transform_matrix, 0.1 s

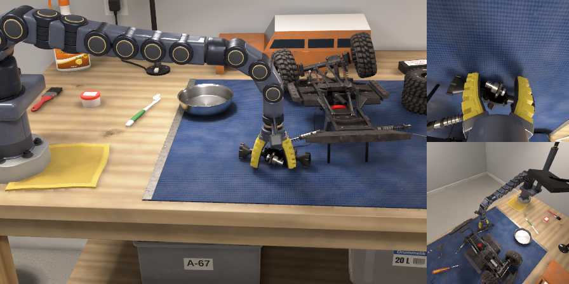R 597 6 20, 0 1 -100, -100 1 0, 56. Camera 639 -1210 712, -12 88 -46, 99 12 -4
matrix: -0.011 -1.000 0.002 0.597 -1.000 0.011 0.007 0.006 -0.007 -0.002 -1.000 0.020; gripper: 0.056

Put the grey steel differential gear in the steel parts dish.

matrix: -0.168 -0.986 0.003 0.595 -0.986 0.168 0.006 0.013 -0.007 -0.002 -1.000 0.020; gripper: 0.055
